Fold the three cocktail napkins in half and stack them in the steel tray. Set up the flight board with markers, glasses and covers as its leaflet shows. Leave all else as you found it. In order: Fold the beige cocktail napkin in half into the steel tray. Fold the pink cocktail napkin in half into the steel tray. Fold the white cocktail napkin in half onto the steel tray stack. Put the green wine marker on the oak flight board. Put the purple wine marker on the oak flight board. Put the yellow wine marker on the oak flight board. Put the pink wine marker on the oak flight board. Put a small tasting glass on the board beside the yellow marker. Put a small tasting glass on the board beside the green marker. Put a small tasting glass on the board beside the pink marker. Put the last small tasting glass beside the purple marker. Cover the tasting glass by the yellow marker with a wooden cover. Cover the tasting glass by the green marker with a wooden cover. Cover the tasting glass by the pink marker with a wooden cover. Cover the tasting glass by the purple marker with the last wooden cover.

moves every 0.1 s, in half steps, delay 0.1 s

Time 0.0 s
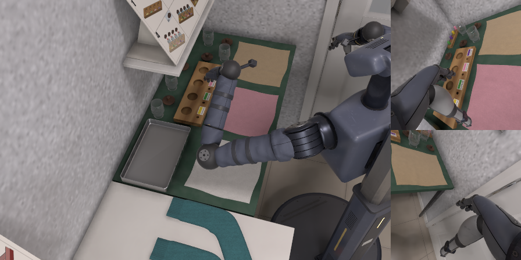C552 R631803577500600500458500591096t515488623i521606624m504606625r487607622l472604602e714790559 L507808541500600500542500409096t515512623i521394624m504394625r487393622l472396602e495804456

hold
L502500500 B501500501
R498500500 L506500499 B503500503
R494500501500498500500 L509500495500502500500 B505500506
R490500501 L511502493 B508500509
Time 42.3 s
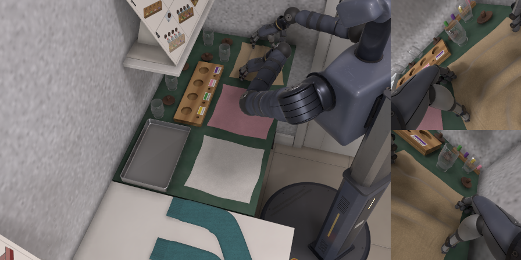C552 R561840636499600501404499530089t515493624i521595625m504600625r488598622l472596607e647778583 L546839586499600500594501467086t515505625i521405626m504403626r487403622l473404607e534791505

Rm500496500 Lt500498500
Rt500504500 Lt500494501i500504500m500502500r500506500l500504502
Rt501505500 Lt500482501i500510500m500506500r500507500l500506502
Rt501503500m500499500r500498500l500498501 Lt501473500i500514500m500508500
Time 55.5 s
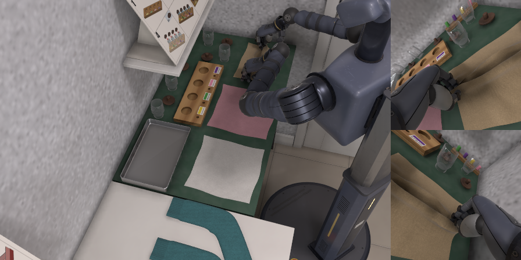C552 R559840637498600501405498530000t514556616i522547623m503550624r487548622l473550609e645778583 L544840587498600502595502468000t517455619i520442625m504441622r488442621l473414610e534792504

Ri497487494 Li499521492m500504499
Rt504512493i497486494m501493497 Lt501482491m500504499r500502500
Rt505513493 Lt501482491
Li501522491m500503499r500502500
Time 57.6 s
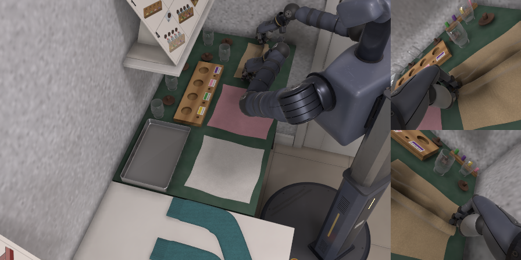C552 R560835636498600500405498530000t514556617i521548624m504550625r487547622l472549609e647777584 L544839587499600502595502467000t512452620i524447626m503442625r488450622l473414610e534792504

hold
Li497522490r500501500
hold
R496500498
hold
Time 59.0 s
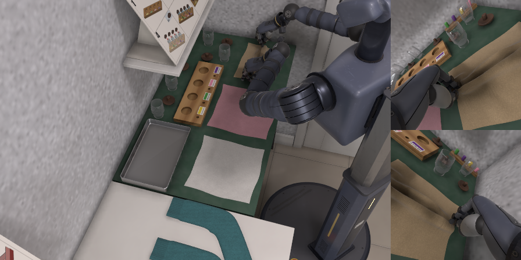C552 R560835636498600500405498530000t514556617i522549625m504551625r487548622l472550609e646777584 L545839587499600502594502467000t511451620i522446626m503442625r488451622l473414610e534792504

R506500499502498498500t500464506i502526502m499525503r500531501l500525501
Rt499464507i502528504m499520503r500522500
R500500498500500500500t500473503i499516501m500513501r501510498l501509499
R498500500m501505499r501503499l502506499
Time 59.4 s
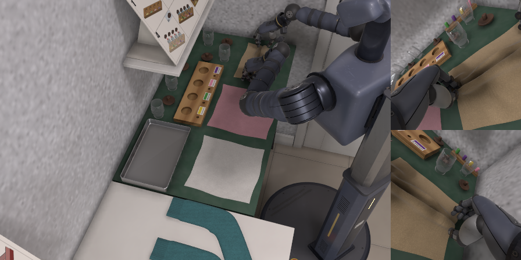C552 R561835636499600501404499529035t514524623i524575628m503573627r487576623l471575610e648777584 L545839587499600502594502467000t511451620i522446626m503442625r488451622l473414610e534792504

Rt501495501i498502499l501504499
Rr500501500
hold
Ri500500499
Rt501500501i499499499
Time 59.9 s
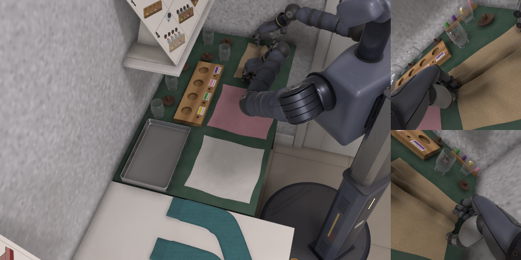C552 R561835636499600501404498529046t514516624i522578626m504577626r487578622l472580609e648777584 L545839587499600502594502467000t511451620i522446626m503442625r488451622l473414610e534792504

hold
Rm500500499
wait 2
R500502500
R500506500
R500512500
R498516500
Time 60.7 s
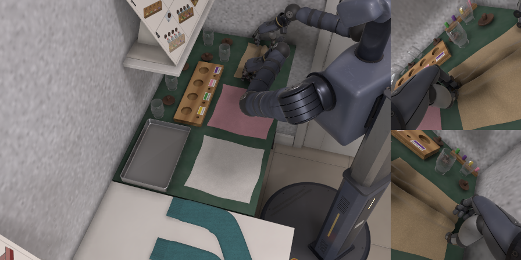C552 R561836636499600501404498529046t515516625i521577626m504577625r487578622l472580609e648777584 L545839587499600502594502467000t511451620i522446626m503442625r488451622l473414610e534792504

R498518500
R498516500
R498514500
R500512500
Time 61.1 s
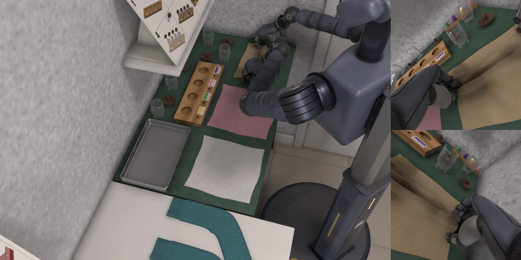C552 R561839636498600501404498529046t515516625i521577626m504577625r487578622l472580609e647778583 L545839587499600502594502467000t511451620i522446626m503442625r488451622l473414610e534792504

hold
R500508500t500501500
hold
R500506500
hold
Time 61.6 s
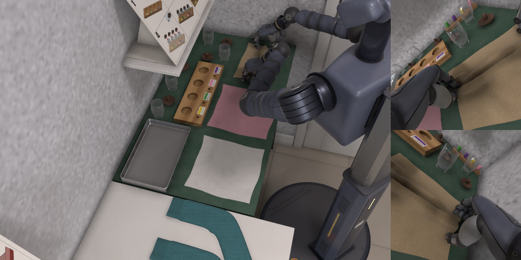C552 R561839636499600501404499529046t515516625i521577626m504577625r487578622l472580609e646778583 L545839587499600502594502467000t511451620i522446626m503442625r488451622l473414610e534792504

hold
Rt500502500
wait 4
Rt500502499
hold
hold
Rt500505500i500494499m500496500r500495500l500496500
Ri500494500
R500506500m500496501r500495500l500496500
Ri500495500m500496500r500495500l500495500
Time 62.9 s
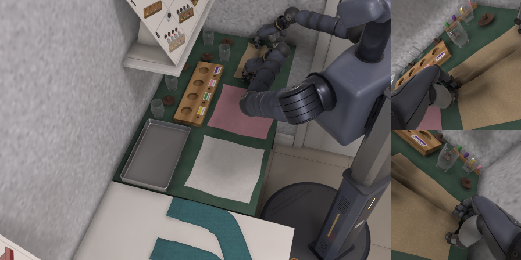C552 R561839636499600501404499529042t515516624i521573625m504575625r487574622l472577609e646778583 L545839587499600502594502467000t511451620i522446626m503442625r488451622l473414610e534792504

Rt500505500i500494500m500495500r500495500l500495500
Ri500494500m500494500r500495500l500495500
Rt500506500i500494500m500495500r500495500l500495500
R498506500t500501500i500494500m500495500r500495500l500495500
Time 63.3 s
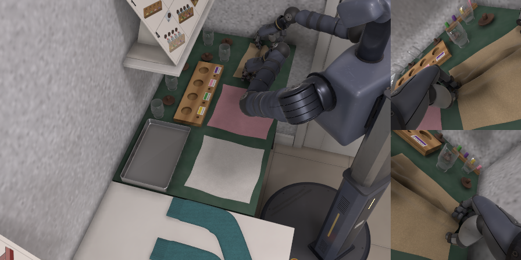C552 R561839636499600501404499529036t515517624i521567626m504569625r488568622l472571609e646778583 L545839587499600502594502467000t511451620i522446626m503442625r488451622l473414610e534792504

Ri500494500m500495500r500495500l500495500
Ri500494500m500495500r500495500l500494500
Ri500493500m500495500r500495500l500494500
Ri500493499m500495500r500495500l501494500
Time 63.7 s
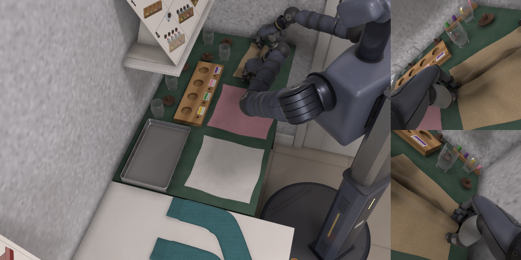C552 R561839636499600501404499529031t515516624i521561626m504563625r488562622l472565609e646778583 L545839587499600502594502467000t511451620i522446626m503442625r488451622l473414610e534792504

Ri500492499m500495500r500495500l501494500
Ri500491499m500495500r500495500l500494500
Rm500494500r500494500l500494500
Ri500494499m500494500r500494500l500494500
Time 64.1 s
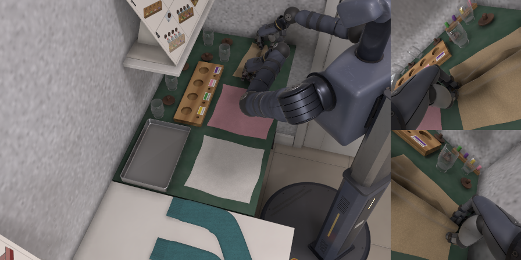C552 R560839636498600501404498529023t515517624i521553626m504557626r487556622l473557609e646778583 L545839587499600502594502467000t511451620i522446626m503442625r488451622l473414610e534792504

Rm500494500r500494500l500494500
Ri500497499m500494499r500494500l500495500
R502508500m500494499
R502508500498500500500t500510500m500498499
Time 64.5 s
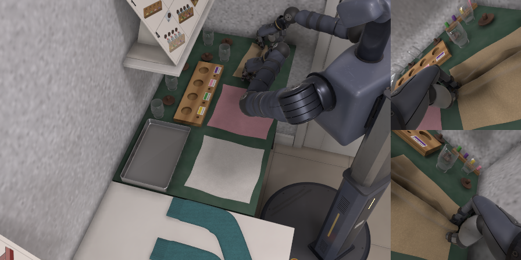C552 R560839636498600501404498529017t515517624i521548625m504552626r487549622l472550610e646778583 L545839587499600502594502467000t511451620i522446626m503442625r488451622l473414610e534792504

Rt501515499i500497499m500499499
Rt501518498i500495498m500498499
Rt501518497i499495498m500496499
hold
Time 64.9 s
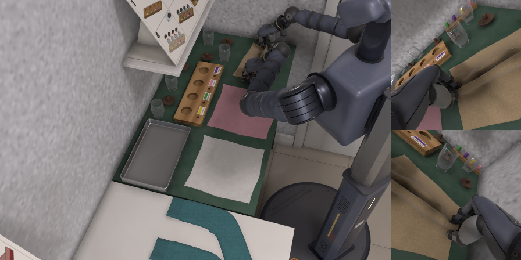C552 R561839636499600500404499529008t515524625i521545624m504548625r487547622l472549610e646778583 L545839587498600502594502467000t511451620i522446626m503442625r488451622l473414610e534792504

R496506498t500511497m500497499
hold
R498506500t501510498
hold
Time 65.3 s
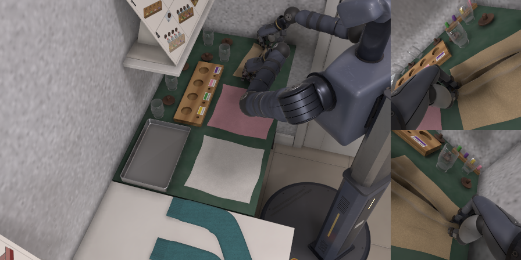C552 R561840636498600500404498529001t515529624i520544623m504546624r487547622l472549610e646778583 L545839587498600502594502467000t511451620i522446626m503442625r488451622l473414610e534792504

hold
R500508500
R500506500
Rt501510498
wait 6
R498504500 L496504498
R498500500 L498502498
R498494500 L498496498
R498488500502502500500 L498488498
